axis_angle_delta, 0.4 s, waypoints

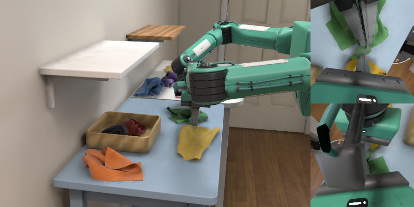R 510 -12 847, -34 56 -76, 85 52 1, 2. L 498 50 817, 2 -6 -100, -100 -9 -1, 0. Base. Camera 376 1408 1328, 19 -93 -31, -98 -21 1

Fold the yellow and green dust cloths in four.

right position: 0.1 -0.9 0.7; rotation: 0.77 0.53 0.37 0.2; gripper: 0.0
left position: 0.0 0.2 -1.1; rotation: 0.71 0.69 0.11 0.5
base: 0.0 0.0 0.0
